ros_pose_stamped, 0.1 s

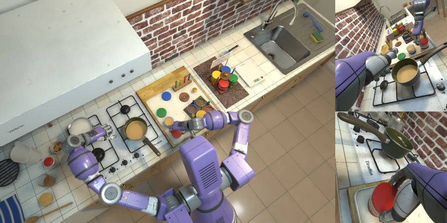R 439 -81 91, 1 1 -100, 71 71 1, 66, tips 15 7 124, 24 88 125, 6 87 125, -10 43 56. L 558 333 301, 0 -10 -100, -31 95 -9, 0, tips 65 -95 80, 23 -80 105, 5 -84 111, -13 -79 106. Base. Camera 114 193 1411, 34 -20 -92, -51 -86 1
right_pose: {position: {x: 0.4395, y: -0.0809, z: 0.0913}, orientation: {x: 0.383, y: 0.924, z: 0.006, w: 0.001}}
right_gripper: {position: 0.0662}
right_thumb: {thumb_x: 0.0148, thumb_y: 0.0067, thumb_z: 0.1245}
right_index: {index_x: 0.0244, index_y: 0.0884, index_z: 0.1253}
right_middle: {middle_x: 0.0062, middle_y: 0.0875, middle_z: 0.1252}
right_ring: {ring_x: -0.0098, ring_y: 0.0432, ring_z: 0.0556}
left_pose: {position: {x: 0.5577, y: 0.3325, z: 0.3009}, orientation: {x: 0.158, y: -0.986, z: 0.048, w: 0.007}}
left_gripper: {position: 0.0000}
left_thumb: {thumb_x: 0.0649, thumb_y: -0.0952, thumb_z: 0.0800}
left_index: {index_x: 0.0228, index_y: -0.0801, index_z: 0.1047}
left_middle: {middle_x: 0.0049, middle_y: -0.0840, middle_z: 0.1108}
left_ring: {ring_x: -0.0133, ring_y: -0.0785, ring_z: 0.1058}
base: {forward: 0.0000, left: 0.0000, turn_left: 0.000}

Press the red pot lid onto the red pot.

right_pose: {position: {x: 0.4374, y: -0.0809, z: 0.0874}, orientation: {x: 0.383, y: 0.923, z: 0.038, w: 0.015}}
right_gripper: {position: 0.0514}
right_thumb: {thumb_x: 0.0193, thumb_y: 0.0556, thumb_z: 0.1115}
right_index: {index_x: 0.0218, index_y: 0.0606, index_z: 0.1222}
right_middle: {middle_x: 0.0060, middle_y: 0.0645, middle_z: 0.1202}
left_pose: {position: {x: 0.5576, y: 0.3326, z: 0.3008}, orientation: {x: 0.158, y: -0.986, z: 0.048, w: 0.007}}
left_thumb: {thumb_x: 0.0649, thumb_y: -0.0952, thumb_z: 0.0799}
left_index: {index_x: 0.0226, index_y: -0.0806, index_z: 0.1051}
left_middle: {middle_x: 0.0049, middle_y: -0.0846, middle_z: 0.1111}
left_ring: {ring_x: -0.0136, ring_y: -0.0782, ring_z: 0.1062}
base: {forward: 0.0002, left: 0.0000, turn_left: 0.000}
